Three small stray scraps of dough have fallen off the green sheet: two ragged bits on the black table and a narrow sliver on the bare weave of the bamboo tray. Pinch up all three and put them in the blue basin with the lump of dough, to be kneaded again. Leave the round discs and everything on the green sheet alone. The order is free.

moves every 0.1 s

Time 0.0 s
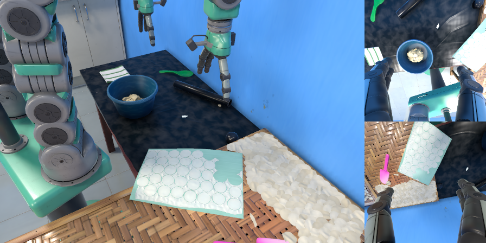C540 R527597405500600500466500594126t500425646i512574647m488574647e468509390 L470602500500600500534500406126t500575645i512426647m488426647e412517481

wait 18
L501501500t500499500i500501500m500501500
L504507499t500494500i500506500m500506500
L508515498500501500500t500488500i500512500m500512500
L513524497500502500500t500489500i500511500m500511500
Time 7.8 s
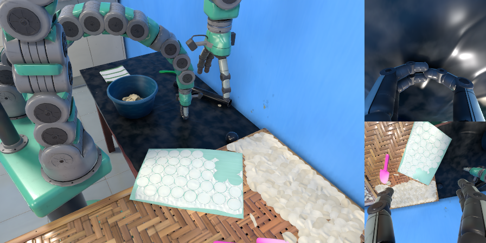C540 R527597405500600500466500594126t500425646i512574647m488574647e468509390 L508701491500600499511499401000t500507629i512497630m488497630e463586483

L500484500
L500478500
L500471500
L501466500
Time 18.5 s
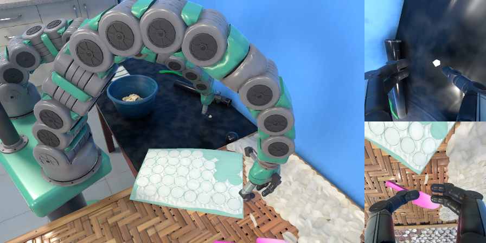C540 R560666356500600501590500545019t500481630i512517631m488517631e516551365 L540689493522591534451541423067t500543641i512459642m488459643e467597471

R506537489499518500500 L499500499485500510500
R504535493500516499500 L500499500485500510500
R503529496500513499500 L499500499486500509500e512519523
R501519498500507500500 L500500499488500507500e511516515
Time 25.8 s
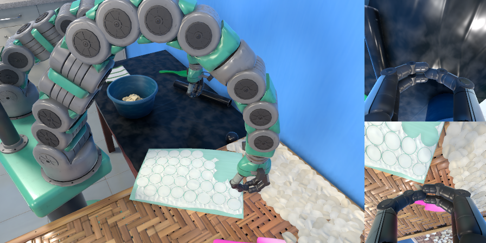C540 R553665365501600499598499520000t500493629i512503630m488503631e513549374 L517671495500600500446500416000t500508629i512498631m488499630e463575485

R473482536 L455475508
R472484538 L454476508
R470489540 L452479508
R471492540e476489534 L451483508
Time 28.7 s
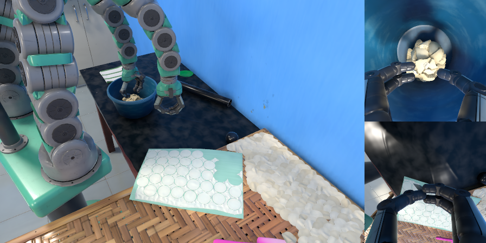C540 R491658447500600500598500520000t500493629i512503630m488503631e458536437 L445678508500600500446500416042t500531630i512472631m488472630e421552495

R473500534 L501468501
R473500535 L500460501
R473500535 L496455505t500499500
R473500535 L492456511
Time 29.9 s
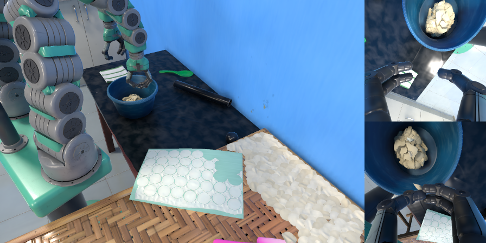C540 R458658491500600500598500520000t500493629i512503630m488503631e423544463 L424645537500600500446500416045t500531630i512470631m488470631e390530510

R473505533 L472490539
R475511533 L472491538
R480520528 L473492536
R485529521 L476492534501500500500
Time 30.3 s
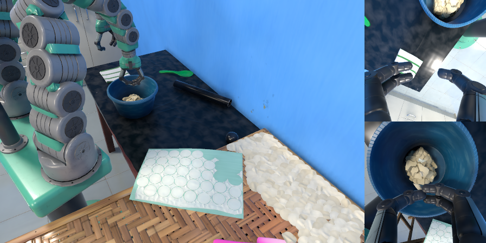C540 R448663505500600499598500520000t500493629i512503630m488503631e416550471 L412641554500600499446500416045t500531630i512470631m488470631e379529520

R491533513501500500500e497524516 L480492529
R496532506 L483494523
R498526502 L487497517
R499522501 L491498512
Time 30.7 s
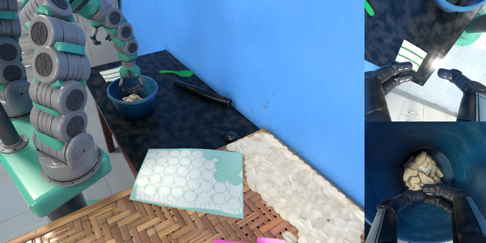C540 R445678509500600499598500520000t500493629i512503630m488503631e416560478 L404638565500600500446500416045t500531630i512470631m488470631e373529526

R500517501 L495499506
R500512500
R500506500 L501500501
hold
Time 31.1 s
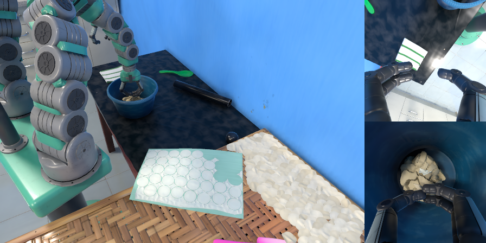C540 R445682509500600500598500520000t500493629i512503630m488503631e418563480 L403638566500600500446500416045t500531630i512470631m488470631e372529527

hold
hold
R500499500t500503498i500498499m500497498
R500497500t500493500i500509500m500508500
R500495500t500481501i500522501m500520501
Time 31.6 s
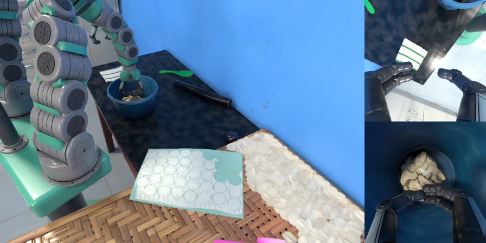C540 R445681509500600500598500520000t500490629i512506630m488506630e417563480 L404638566500600500446500416045t500531630i512470631m488470631e372529527

R500493500t500476501i500521501m500524501
R500486500i500520500m500520500
R500477500
R500467500
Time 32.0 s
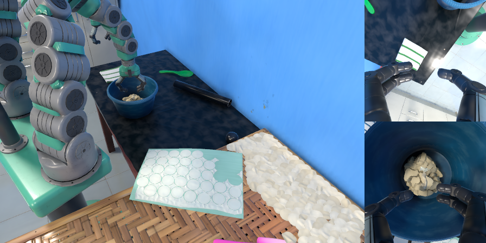C540 R445674509500600500598500520043t500469630i512529630m488529631e416559477 L404638566500600500446500416045t500531630i512470631m488470631e372529527

R501460500
R504454502
R508453504
R514455506
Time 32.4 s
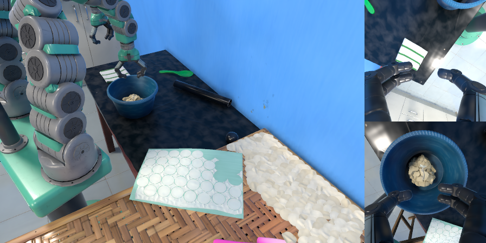C540 R447654510500600500598500520045t500468630i512530630m488530631e414548470 L404638566500600500446500416045t500531630i512470631m488470631e372529527

R520457510
R523463511
R525469511
R522475510500500500500
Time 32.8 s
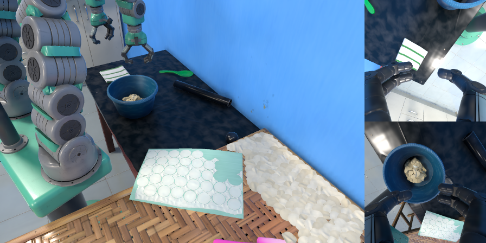C540 R457639514500600500598500520045t500468630i512530630m488530631e422540469 L404638566500600500446500416045t500531630i512470631m488470631e372529527

R519480509
R514486506
R510490505
R505494503
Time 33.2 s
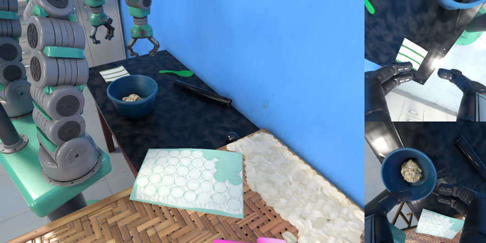C540 R462633517500600500598500520045t500468630i512530630m488530631e429538469 L404638566500600500446500416045t500531630i512470631m488470631e372529527

R502498501
hold
hold
hold
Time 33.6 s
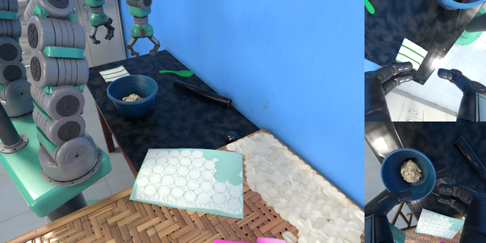C540 R462633517500600500598500520045t500468630i512530630m488530631e429538469 L404638566500600500446500416045t500531630i512470631m488470631e372529527

hold
hold
hold
hold
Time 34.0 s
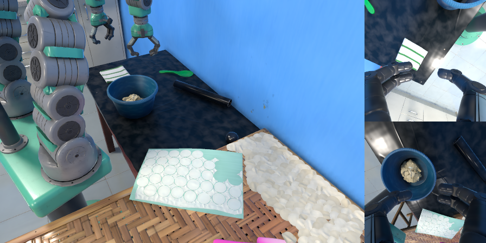C540 R462633517500600500598500520045t500468630i512530630m488530631e429538469 L404638566500600500446500416045t500531630i512470631m488470631e372529527

done
